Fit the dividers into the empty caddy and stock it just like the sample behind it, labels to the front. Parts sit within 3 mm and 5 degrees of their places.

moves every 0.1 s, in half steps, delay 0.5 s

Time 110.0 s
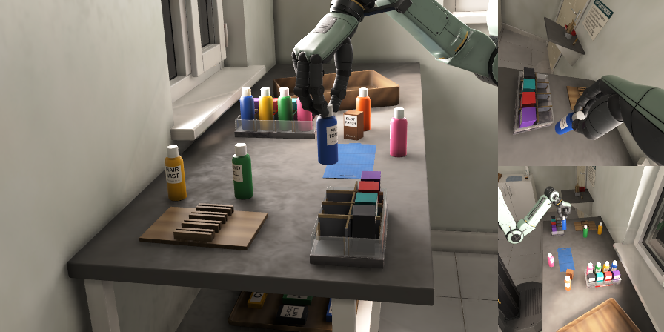C519 R533569522499600501425500434014t520539648i531572650m508572650r487551568e623560557

hold
hold
hold
R500508500498496500500
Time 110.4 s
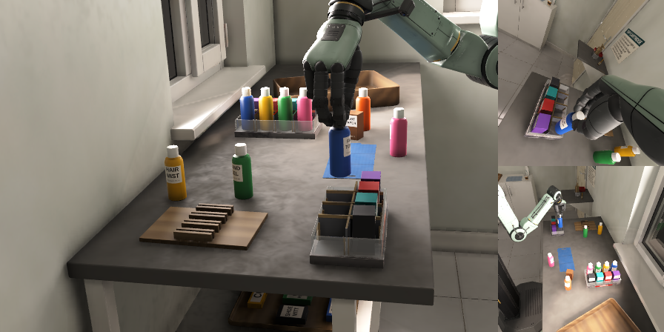C519 R536572512499600500447500415014t520539648i531572650m508572650r487551568e620560556

R500518500498492502500
R500532500498494502500
R500546500
R502548500
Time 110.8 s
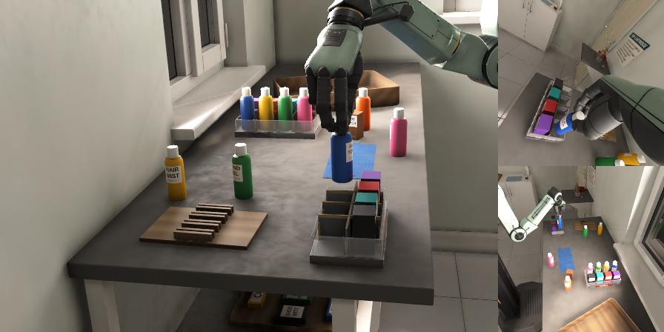C519 R536573511499600500449499414014t520539648i531572650m508572650r487551568e620560556

R502540500
R500528500
R500518500
hold
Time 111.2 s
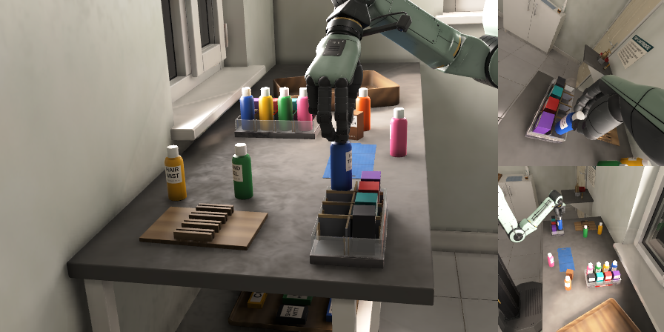C519 R536580511499600498452498412014t520539648i531572650m508572650r487551568e623560557

hold
R500502500t500507498i499496499m500496498r500501500
Rt500502500i500499500m500499500r500501500
Rt500499500i500501500m500501500r500499500
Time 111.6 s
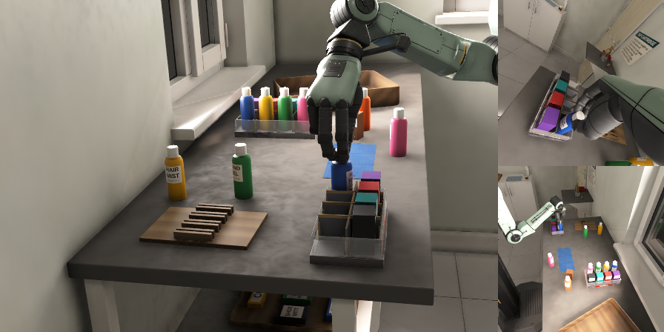C519 R536587511499600498452498412014t520539648i531572650m508572650r487551568e626560557

Rr500499500
Ri500501500m500501500
Rt500499500i500501500m500501500
Rt500497500i500503500m500504500
Rt500494500i500507500m500508500r500499503
Rr500499506
Rt500498500m500504500r500499506
R500496500r500499507
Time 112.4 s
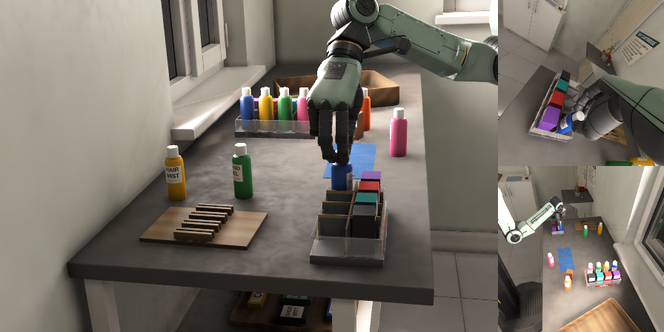C519 R536587511498600498452498412018t519536648i531573650m508573650r487551568e626560557

R498476500r500499506
R494458502500504500500
R478460511502512500500r500500502
R455474520502524500500r500500501
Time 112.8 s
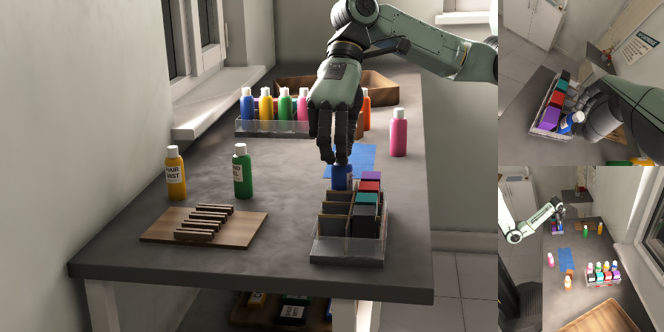C519 R536587511499600498452498412030t519531648i531580650m508581650r487549573e626560557

R429486530500538498500
R413496539500550498500
R404500543500558500500
R404500543502562502500
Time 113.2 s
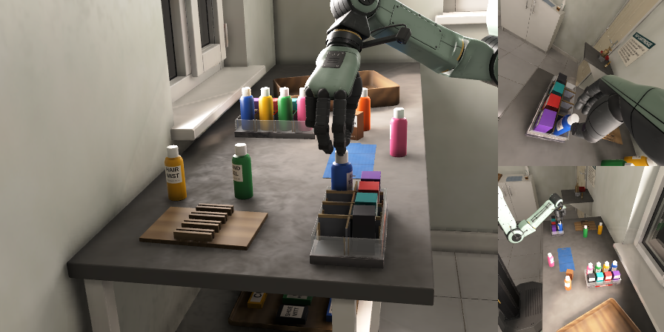C519 R534580512498600499448498414030t519532648i531580650m508581650r487548579e623560556

R407500541502562502500
R411500539502562502500
R411500539502564502500
R411500537502564502500
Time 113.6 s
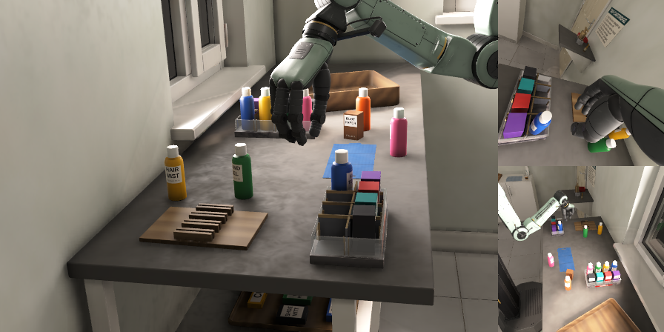C519 R516579520500600499421499439030t519532648i531580650m508581650r487548579e613558555

R409500539502564502500
R409500541502564502500
R409500539500560502500
R411500537500556502500
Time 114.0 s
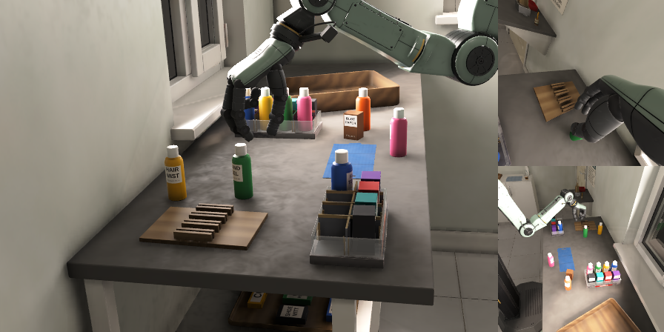C519 R495579529500600500402500483030t519532648i531580650m508581650r487548579e602555553

R417502537502550500500
R425504533502542500500
R443512524502532502500
R465524515502522502500
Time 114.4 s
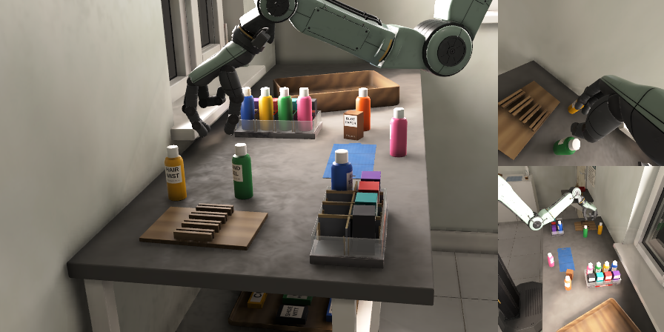C519 R475579538500600500405501530030t519532648i531580650m508581650r487548579e585548549

R486524506502512502500
hold
hold
R502508500
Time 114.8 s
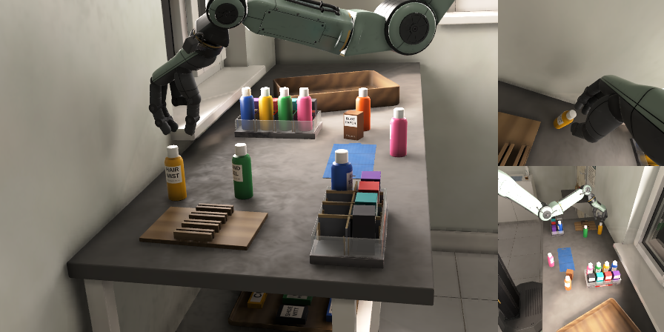C519 R458580545501600500420501559030t519532648i531580650m508581650r487548579e568536546

R500518500
R500524500500502500500
R500526500
R500526500
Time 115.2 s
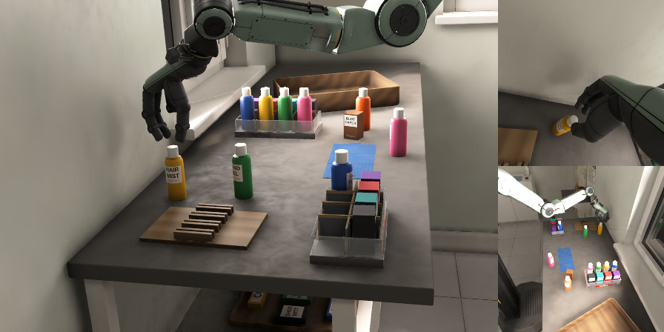C519 R456583545500600500423500564030t519532648i531580650m508581650r487548579e567534546

R500520500
R500510500
hold
hold
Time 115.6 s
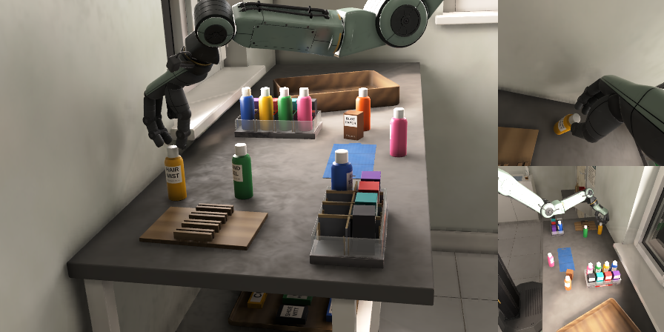C519 R456588545500600500423500564030t519532648i531580650m508581650r487548579e567534546

hold
Rt500503500i499496500m500496500
Rt500504500i499495500m500495500
Rt500504500i500495500m500495500
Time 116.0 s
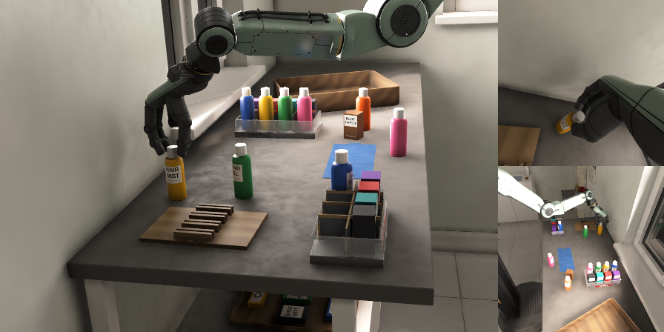C519 R456591545500600500423500564030t519532648i531580650m508581650r487548579e567534546

Rt500504500i500495500m500495500
Ri500495500m500495500
Rt500503500i500495500m500495500
Rt500499500i500494500m500499500
Rt500503499i500499499m500499499
Rt501508498i499498499m500497498r500500498
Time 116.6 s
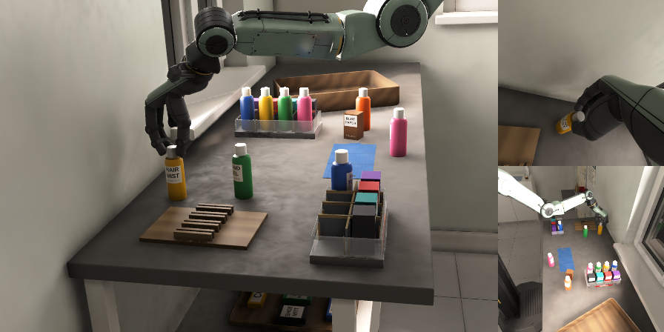C519 R456591545500600500423500564019t520536648i531574650m508575650r487548579e567534546

Rt501510497m500496498r500500496
R502486500500496500500t501507499m500497499
R502462498500492500500i499496499r500500496
R506442490500486500500t500506499m500496499r500500497
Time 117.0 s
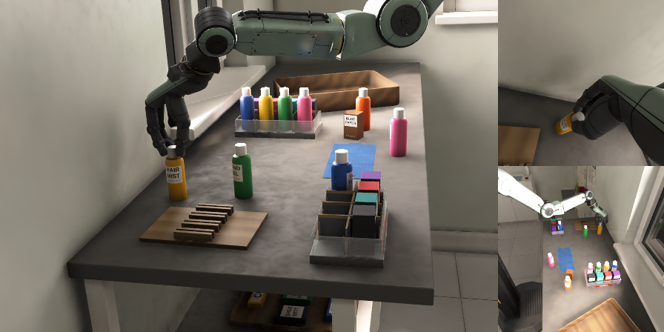C519 R456591545500600500423500564016t519536649i531570650m508572650r487548579e567534546

R517430477500478500500t500507498r500500497
R529432459500470500500t500509497r500501497
R542442441500464500500t500510497i500495498m499495498r500501497
R559460428500460498500r500501497
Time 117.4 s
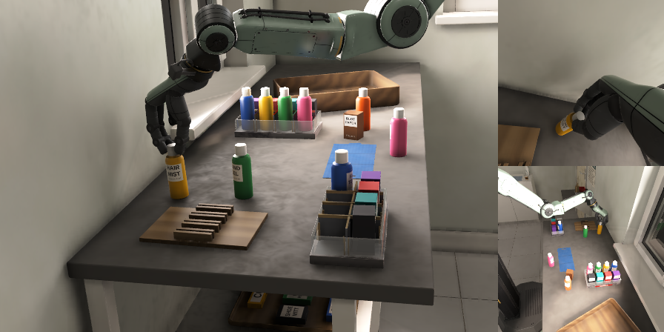C519 R456587545500600500421500562015t520538648i531572650m508572650r487549575e568535546

R571476418500452498500i499495498r500501497
R583488415498446498500t501509498
R591496419498446498500
R597500427500444498500r500501499
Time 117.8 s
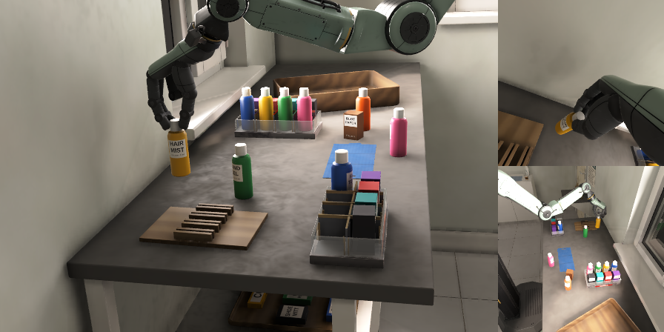C519 R463573537499600501410499543014t520538648i531571650m508572650r487549571e573539545

R602502433500444498500
R606502440498444498500
R610502448498444498500
R612500458498448498500
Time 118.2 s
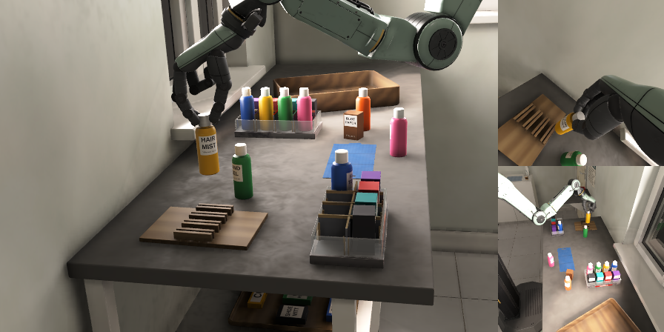C519 R481569519499600501400499506014t520538648i531571650m508572650r487550568e586548544

R613500464498452498500
R607502474500458498500
R593504483500468496500
R568510488498476496500
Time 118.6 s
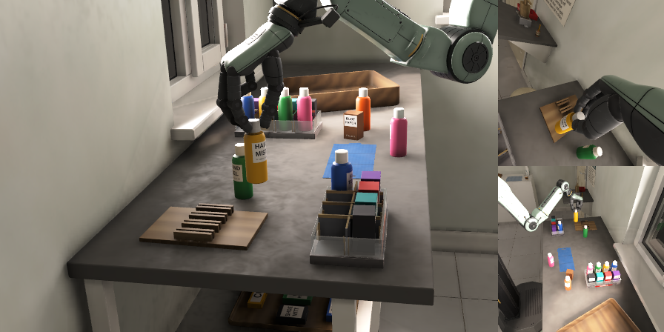C519 R504569506498600501407499464014t520538648i531571650m508572650r487551567e601555547

R542522493498484496500
R520522499500492498500
R506510500
hold
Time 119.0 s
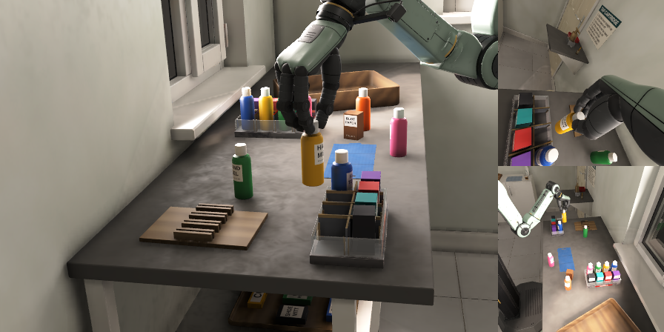C519 R527569500498600501423499437014t520538648i531571650m508572650r487551567e615559551

R500500500500500498500
R500500500
hold
R500502500500496500500
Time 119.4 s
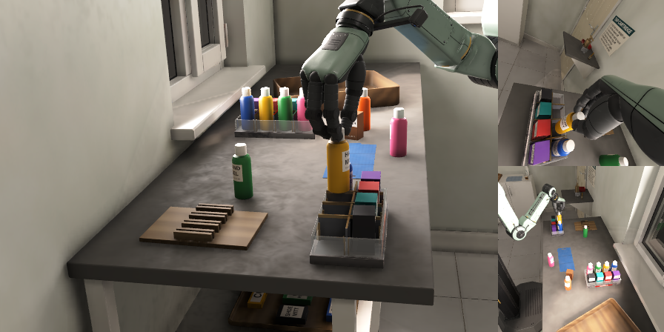C519 R533573499499600500428499431014t520538648i531571650m508572650r487551567e620560553

R500508498500490502500
R500520496502488502500
R502538498502490502500
R500546500500494502500
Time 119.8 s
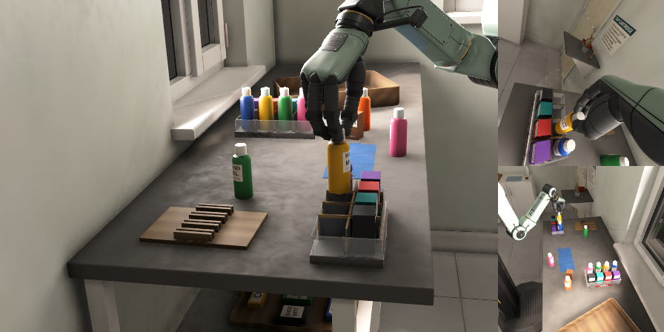C519 R533573499499600500428500431014t520538648i531571650m508572650r487551567e620559553

R500546500t500509498
R502538500
R502526500
R500514500
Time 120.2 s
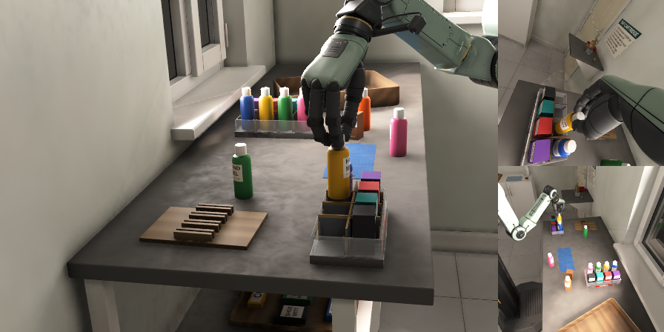C519 R533578498498600501434500425014t520538648i531571650m508572650r487551567e621560553

hold
hold
Rt500507498i500497499m500497498
Rt500502500i500499500m500499500
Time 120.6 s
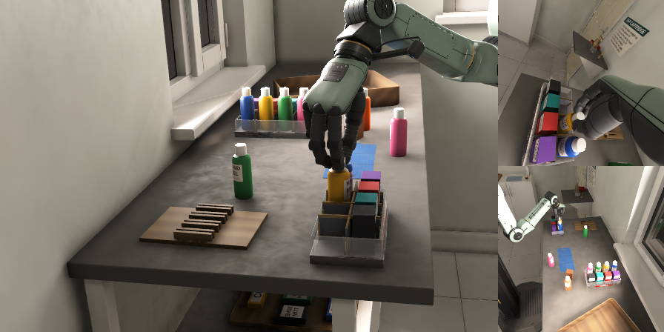C519 R533586499498600501434499425014t519538649i531571650m508572650r487551567e625560555

Rt500499500i500501500m500501500
hold
Rt500499500i500501500m500501500
Rt500499500i500501500m500501500
Rt500497500i500503500m500503500
Rt500494500i500508500m500509500r500499503
Rt500495500i500507500m500507500r500497507
Rt500498500r500498509
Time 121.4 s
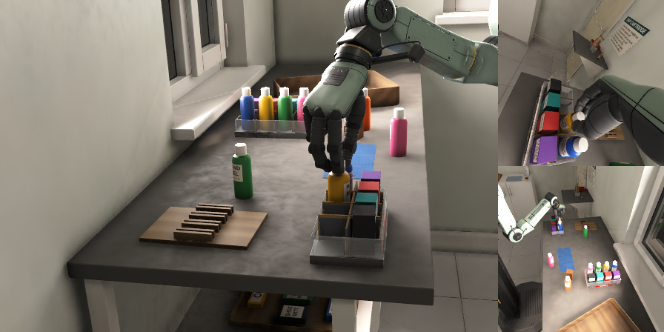C519 R533587499498600501434499425018t519536649i531573650m508573650r487551567e625560555

Rr500499507
Rr500500505
R500496500m501500500
R500476500r500500502
R496458504500504500500
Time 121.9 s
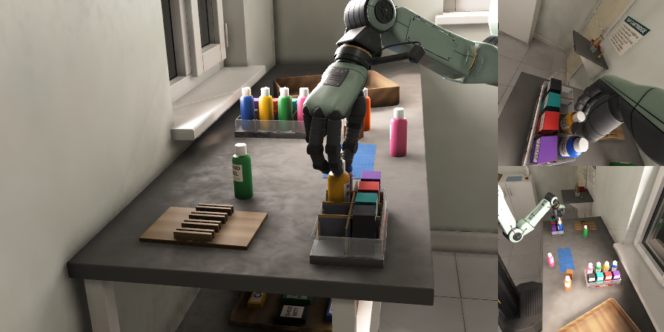C519 R533587499498600501434499425030t519531649i531580650m508581650r487549572e625560555

R483462515500516500500
R471474529500528500500
R456486547500542498500
R446496558500554498500
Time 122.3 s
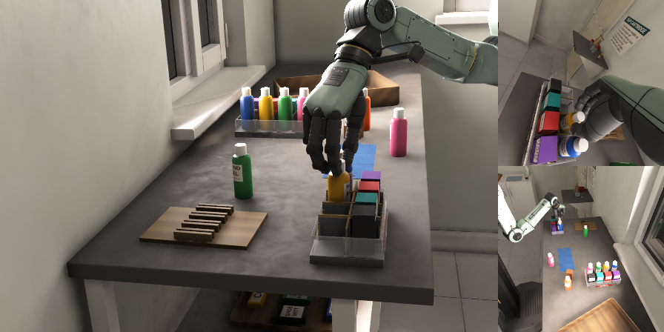C519 R534586499498600501434499425030t519531649i531580650m508581650r487549579e624560555

R442500560500558500500
R442500558500562500500
R446500556500562500500
R448500554502562502500
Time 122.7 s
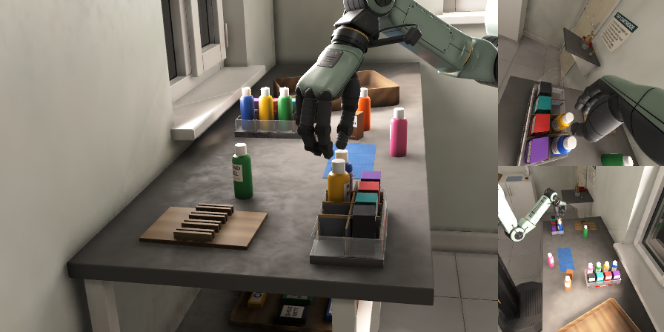C519 R529579503498600501423499436030t519531649i531580650m509581650r487549580e621560554

R448500554502564500500
R446500556500562500500
R444500558502562502500
R444500558502562502500
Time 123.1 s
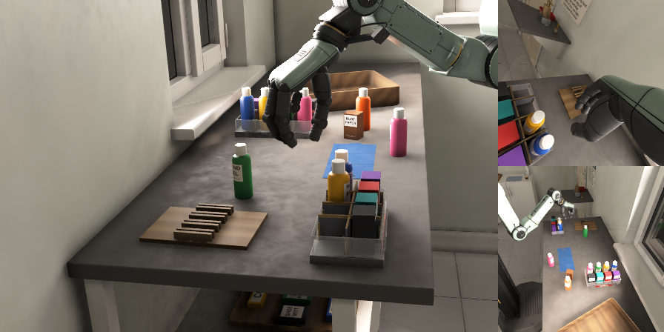C519 R516578516500600500403500477030t519531649i531580650m509581650r487549580e616559553

R446502556500556500500
R450508552500548500500
R465520537502536500500
R481528519502522500500
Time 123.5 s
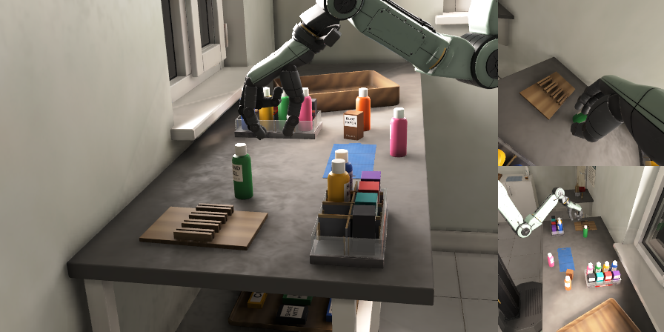C519 R504578529500600500403500525030t519531649i531580650m509581650r487549580e607557550

R494520508502512502500
R500506502
hold
hold
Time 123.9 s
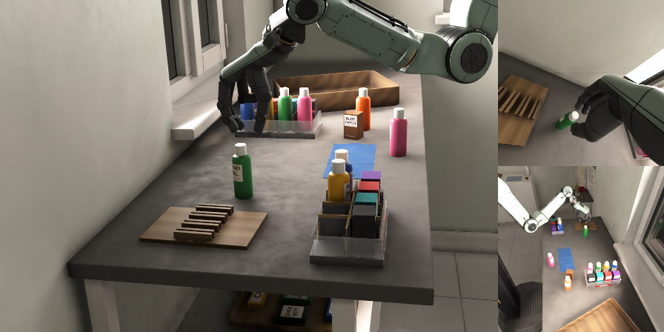C519 R492580541500600499421501561030t519531649i531580650m509581650r487549580e596553548

R500510500500496498500
R500518500
R500524500500498500500
R500526500
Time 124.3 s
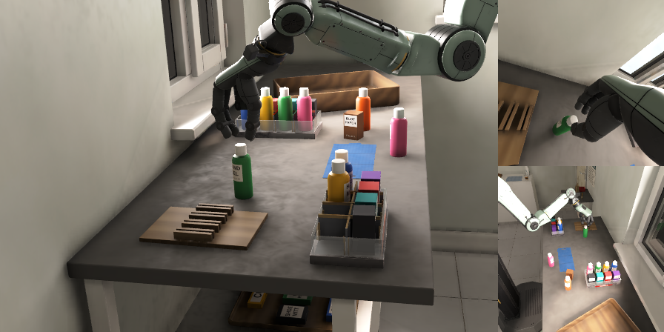C519 R491583542500600500426500567030t519531649i531580650m509581650r487549580e595552548

R500524500
R500520500
R500512500
hold
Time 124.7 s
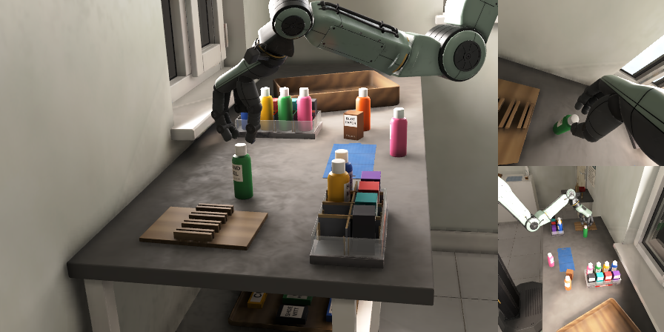C519 R491586542500600500425500566030t519531649i531580650m509581650r487549580e596553548

hold
Rt500502500i500498500m500498500
Rt500505500i500495500m500494500
Rt500505500i500495500
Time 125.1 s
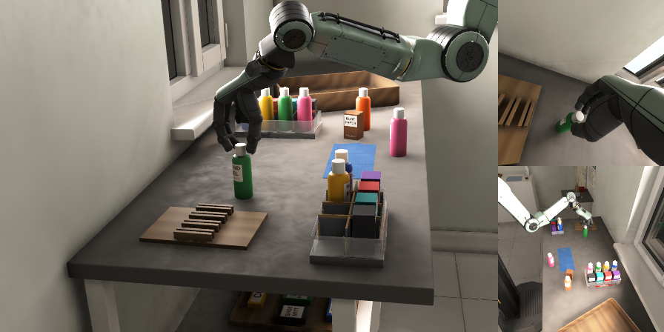C519 R491591542500600500425500566030t519531649i531580650m509581650r487549580e597553548

Rt500505500i500495500m500494500
Rt500505500i500495500m500494500
Rt500504500i500495500m500494500
Rt500499500i500494500m500500499
Rt500505498i499499499m499498498
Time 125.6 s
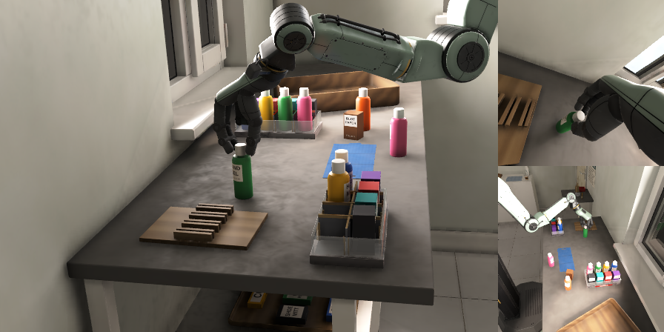C519 R491591542500600500425500566022t519535649i531576650m509576650r487549580e597553548

Rt501510497i499498499m499496498r500500497
Ri499499499r500500496
R500494500500498500500t501508498i499497499
R500472498500490500500r500500497
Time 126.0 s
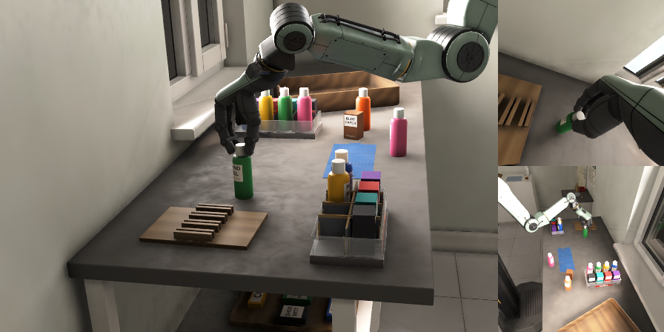C519 R491591542500600500425500566016t519537649i531572651m509572651r487549580e597553548

R500448494500478500500r500500497
R501434480500462500500r500500497
R501430462500448500500t501508498i500496498r500501497
R506440446500442500500t501509498i500495498m500495498r500501497
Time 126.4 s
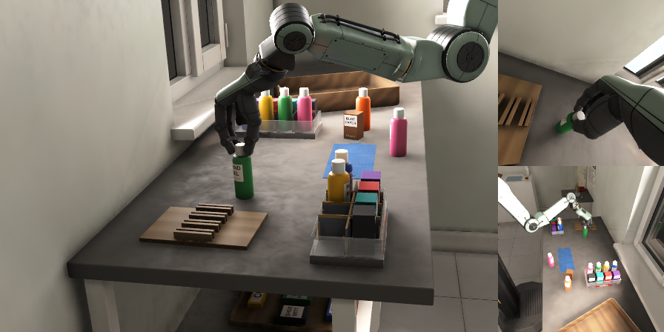C519 R491591542500600500424500565015t519539648i531573650m508572650r487549576e597553548

R508456436498440500500t501510497r500501497
R512472434498440500500r500501497
R516482435498438500500
R520490435498438500500r500501498
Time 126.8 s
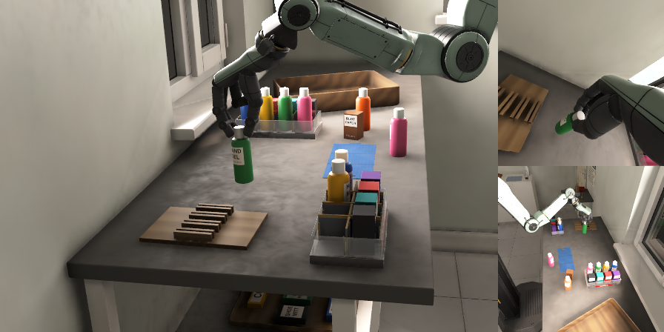C519 R491577537500600501409500542015t519539648i530573650m508572650r487549572e597553549

R524494435498440500500
R530498437498438498500
R532500441498438498500
R536500445498440500500
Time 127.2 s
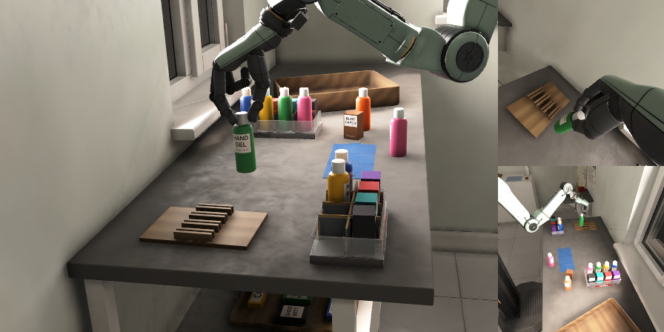C519 R494570523500600501400500496014t519539648i531572650m508572650r487550569e597553549

R542500445498440500500
R548500448498438498500
R552500450498438498500
R558502452498440498500
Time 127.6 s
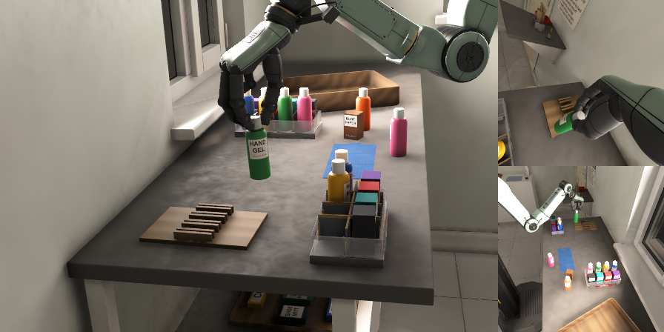C519 R500569509500600501413500450014t519539648i531572650m508572650r487551567e597553548

R564502454500440498500
R569502458500442498500
R569504464500448498500
R553516474500462496500
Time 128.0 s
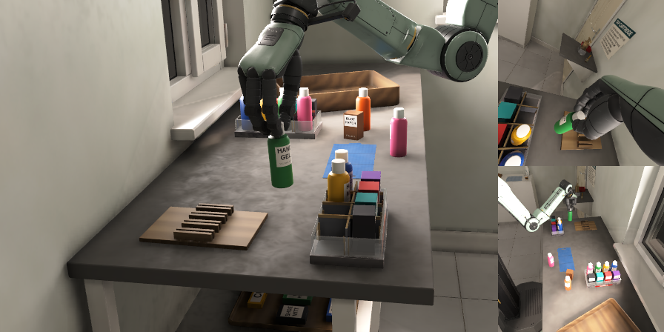C519 R511569498499600500446500416014t519539648i531572650m508572650r487551567e596553547

R533524485500474496500
R514518494
R504504500498498498500
hold
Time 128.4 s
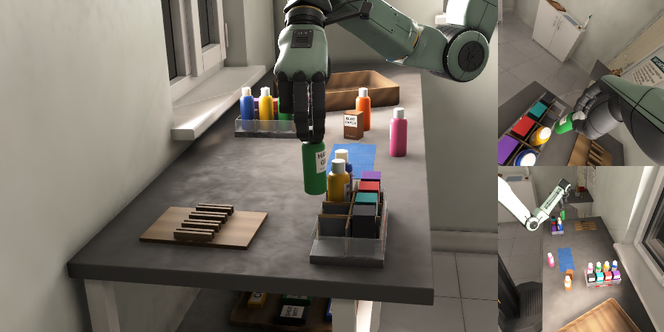C519 R525569488498600500487500401014t519539648i531572650m508572650r487551567e597553545

R500500500
R500502500500500500500
R500506500498498504500
R502516502496496508500
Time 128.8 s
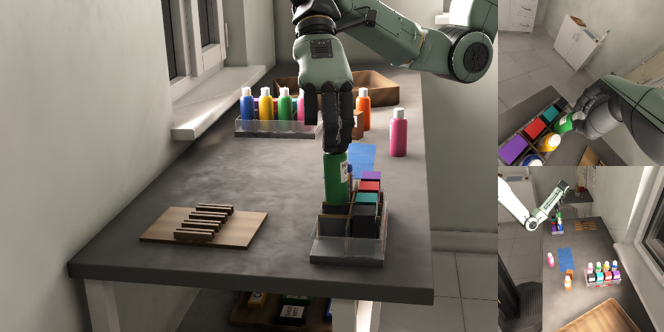C519 R530573486499600500499500400014t519539648i531572650m508572650r487551567e598553545

R502532502496498506500
R502544502
R500546500
R500542500
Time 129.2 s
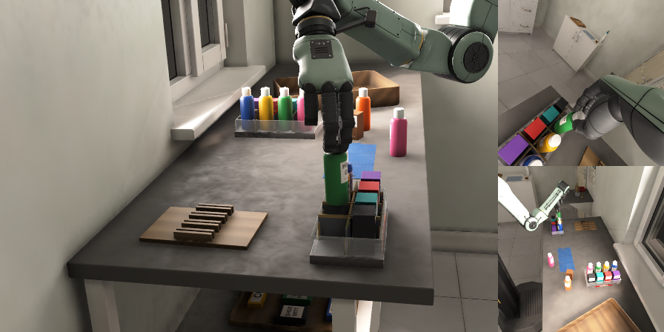C519 R530573486498600499499499400014t519539648i531572650m508572650r487551567e598553545

R500530500
R502518500
hold
hold
